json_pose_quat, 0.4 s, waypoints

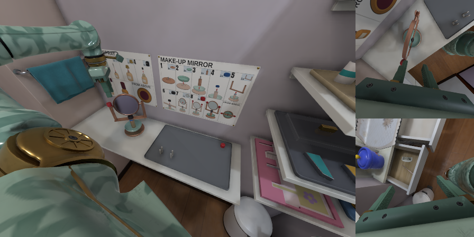R 261 -271 954, -4 -54 -84, -75 57 -33, 110. L 261 617 1192, 1 1 -100, -53 -85 -1, 38. Base. Head 42 41. Camera 105 58 1456, 56 51 -65, 67 -74 0
{"right": {"position": [0.261, -0.271, 0.954], "rotation": [0.134, 0.391, -0.876, 0.248], "gripper": 0.110}, "left": {"position": [0.261, 0.617, 1.192], "rotation": [0.004, -0.961, 0.277, -0.004], "gripper": 0.038}, "base": [0.000, 0.000, 0.000], "head": [0.732, 0.713]}

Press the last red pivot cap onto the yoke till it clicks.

{"right": {"position": [0.262, -0.271, 0.953]}, "left": {"position": [0.266, 0.600, 1.186], "rotation": [0.003, -0.965, 0.264, -0.004], "gripper": 0.042}, "head": [0.732, 0.710]}
